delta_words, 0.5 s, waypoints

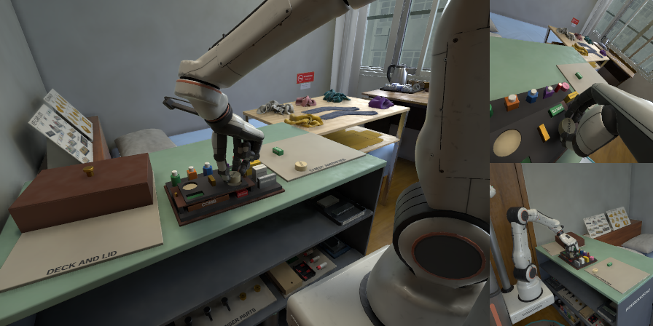R -51 332 622, -6 100 -1, 55 4 84, 34, tips 22 40 176, 34 94 178, 9 95 178, -14 61 79, -31 59 72. Base. Camera 419, -2 44 90, 100 5 0

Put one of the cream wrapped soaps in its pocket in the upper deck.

R right 3 down 6 near 1 tipaway 0 close 15t501512497i499494498m500496499r500500500l501500501 B500500500
